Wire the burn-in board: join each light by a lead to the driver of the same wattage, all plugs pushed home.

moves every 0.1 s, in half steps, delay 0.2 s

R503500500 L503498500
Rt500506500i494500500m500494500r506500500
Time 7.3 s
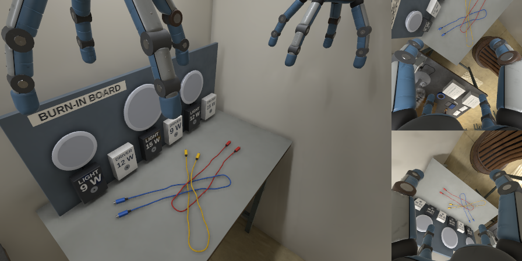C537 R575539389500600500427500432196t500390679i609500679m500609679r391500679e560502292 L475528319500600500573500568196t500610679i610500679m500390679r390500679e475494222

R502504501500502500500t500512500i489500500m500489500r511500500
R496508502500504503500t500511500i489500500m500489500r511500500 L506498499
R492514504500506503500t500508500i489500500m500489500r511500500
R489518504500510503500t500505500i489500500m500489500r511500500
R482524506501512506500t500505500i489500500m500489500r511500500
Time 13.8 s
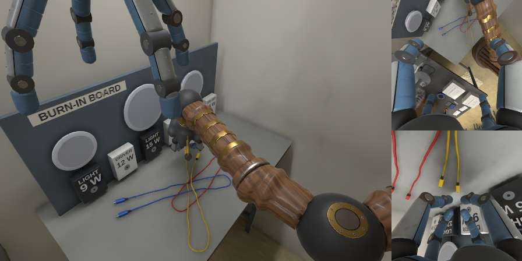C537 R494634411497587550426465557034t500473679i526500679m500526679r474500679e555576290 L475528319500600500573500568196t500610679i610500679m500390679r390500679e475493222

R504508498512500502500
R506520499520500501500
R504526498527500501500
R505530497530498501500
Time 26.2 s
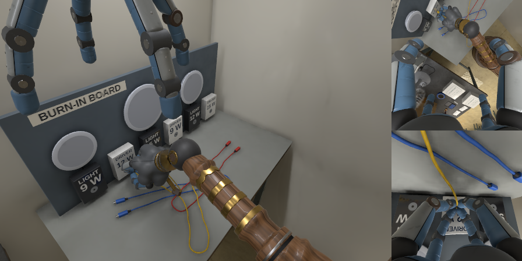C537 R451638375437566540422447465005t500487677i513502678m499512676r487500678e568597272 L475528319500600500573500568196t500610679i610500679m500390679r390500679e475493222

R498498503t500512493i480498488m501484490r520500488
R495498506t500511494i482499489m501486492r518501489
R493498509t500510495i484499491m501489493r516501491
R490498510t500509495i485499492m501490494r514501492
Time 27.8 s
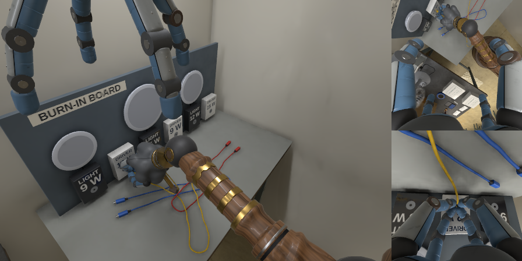C537 R449638376437567540422448466007t500485678i515502679m500512676r489498677e566596274 L475528319500600500573500568196t500610679i610500679m500390679r390500679e475494222

R506496499t500492500i508498500m500509501r490501501
R507490498t500493500i508499500m500508500r492501500
R509484495m500507500r493500500
R511480493e497488495
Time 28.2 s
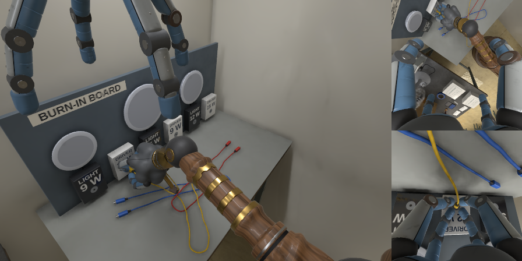C537 R449638376437567540422447466026t500476679i523500678m500522678r478500678e567596274 L475528319500600500573500568196t500610679i610500679m500390679r390500679e475493222

R512474492e497486490
R517464491e497486488
R532460495e501490483
R544462499
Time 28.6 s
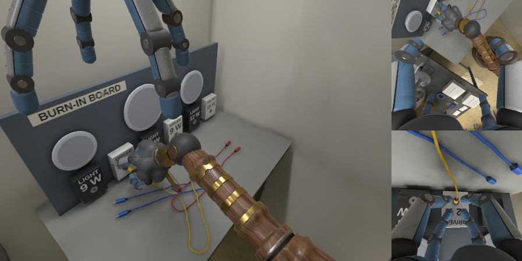C537 R452632375437567540422447465033t500473679i527500679m500526679r473500679e567594270 L475528319500600500573500568196t500610679i610500679m500390679r390500679e475493222

R543472504
R535480505
R519490502
hold
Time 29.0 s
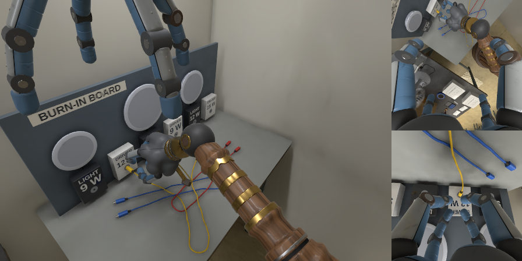C537 R460626375437566540422447465033t500473679i527500679m500526679r473500679e569594266 L475528319500600500573500568196t500610679i610500679m500390679r390500679e475493222

R502498501
hold
hold
R508498503498502499500
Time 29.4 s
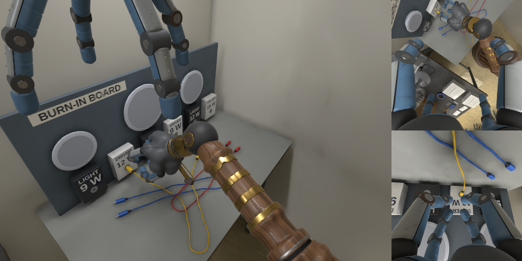C537 R460626375437567540422447465033t500473679i527500679m500526679r473500679e569594266 L475528319500600500573500568196t500610679i610500679m500390679r390500679e475494222

R512496507498508499500
R520494511497516498500
R527494514498522496500e492478494
R534494522497528495500e489472494
R538492526495534493500
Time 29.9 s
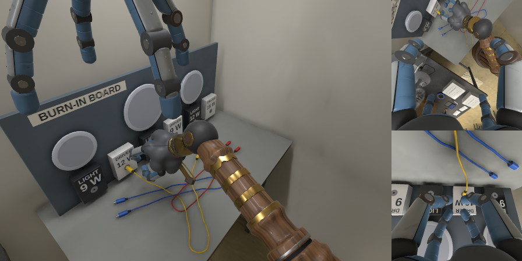C537 R463625377442568544419448473033t500473679i527500679m500526679r473500679e569591265 L475528319500600500573500568196t500610679i610500679m500390679r390500679e475493222

R542492528495536493500
R542492528494536495500
R542492528494536495500
R542492528492536494500e483474518
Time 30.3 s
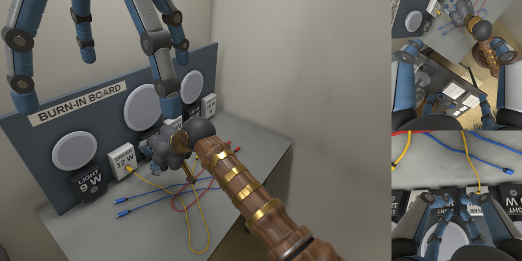C537 R472624383457572554413451496033t500473679i527500679m500526679r473500679e566586264 L475528319500600500573500568196t500610679i610500679m500390679r390500679e475494222

R542496528492536494500e482472519
R542500528494536495500
R542504528492534497500
R542506528492534497500
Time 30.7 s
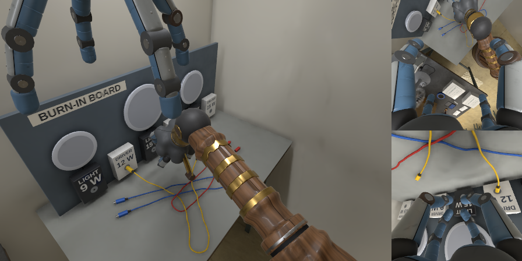C537 R481624389475577559414454522033t500473679i527500679m500526679r473500679e563582267 L475528319500600500573500568196t500610679i610500679m500390679r390500679e475493222

R542512528491536498500
R540516530491536498500
R540516530491534498500e482488542
R542516528491534498500
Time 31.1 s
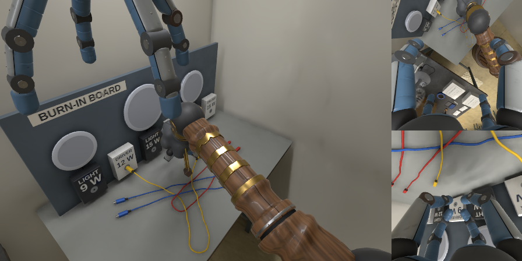C537 R490626396492581558423458547033t500473679i527500679m500526679r473500679e560581274 L475528319500600500573500568196t500610679i610500679m500390679r390500679e475493222

R542514528492534501500
R540514530492534501500
R536514526492530501500
R531512522494526501500
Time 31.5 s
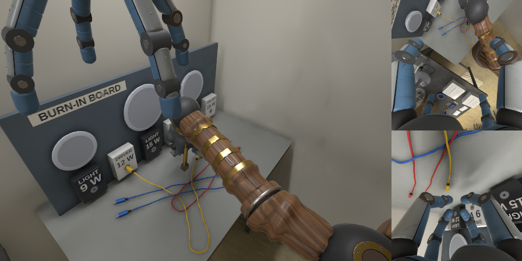C537 R499630402507584554438462568033t500473679i527500679m500526679r473500679e557579282 L475528319500600500573500568196t500610679i610500679m500390679r390500679e475493222

R523506513496518502500
R515502510497510500500
hold
R504500501500502500500e497492508
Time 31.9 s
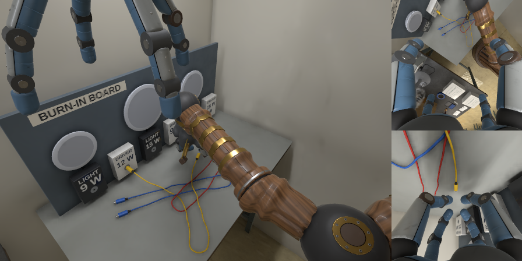C537 R505633406515586548451464579033t500473679i527500679m500526679r473500679e556578288 L475528319500600500573500568196t500610679i610500679m500390679r390500679e475493222

Re496490505
hold
hold
R503504500503500500500
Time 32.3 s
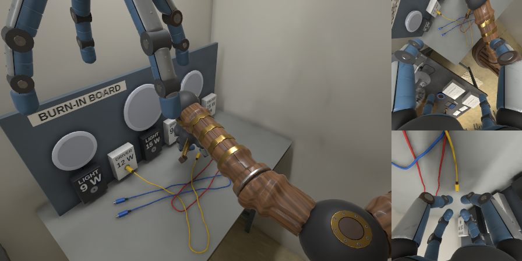C537 R506633406516586548452465580033t500473679i527500679m500526679r473500679e556577288 L475528319500600500573500568196t500610679i610500679m500390679r390500679e475493222

R504510498510500497500
R502518497519498495500
R501526496526498493500
R502532494529500490500
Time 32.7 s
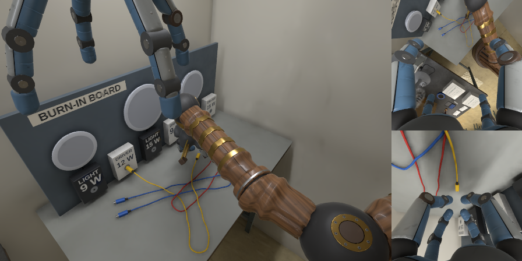C537 R506635406517584552451461578033t500473679i527500679m500526679r473500679e558582286 L475528319500600500573500568196t500610679i610500679m500390679r390500679e475493222

R504534495527500491500
R504530498522500495500
R504524501514500496500
R503518500
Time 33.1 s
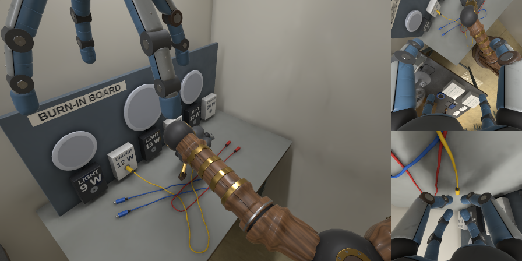C537 R506641406522570568448450569033t500473679i527500679m500526679r473500679e564596283 L475528319500600500573500568196t500610679i610500679m500390679r390500679e475493222

R501516498
R503510500
R504506501
hold
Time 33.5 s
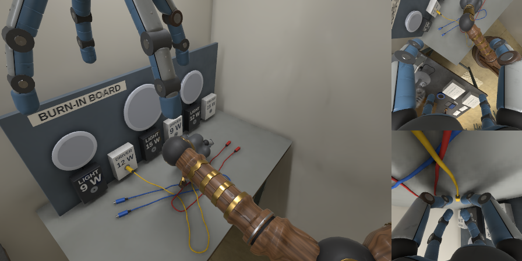C537 R506646406523567571447448567033t500473679i527500679m500526679r473500679e565599284 L475528319500600500573500568196t500610679i610500679m500390679r390500679e475493222

hold
Rt500499501
Ri500499501
hold
R504504501t500498501i501499501
R504506501t500502500i498499500m500498500r503500500
Rt500507500i493499500m500492500r508500500
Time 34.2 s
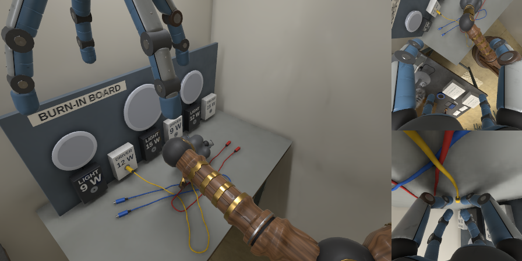C537 R506646406523567570447448567032t500475678i526501679m500526679r473500679e565599284 L475528319500600500573500568196t500610679i610500679m500390679r390500679e475493222

R503506500t500511501i489499500m500488500r512500500
R503506500502500501500t500501500i497499499m500496498r504500498
R502504497t500505496i490499494m500490493r511500493
Rt500508493i483497489m500485490r515500490
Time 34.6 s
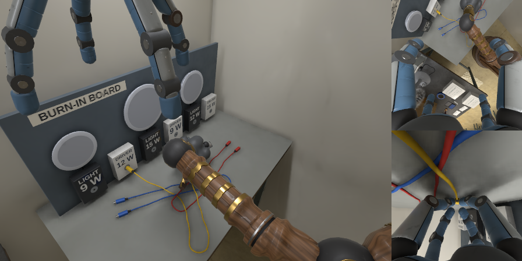C537 R506647406523567571447447567015t500483679i519502679m500517679r482500679e566600284 L475528319500600500573500568196t500610679i610500679m500390679r390500679e475494222

R501502496t500510494i482497490m500485491r515500491
R501502496t500505497i491496495m500496498r504501498
Rt500501500i496496498m499503502r497502502
R501502498m499502501r498502501
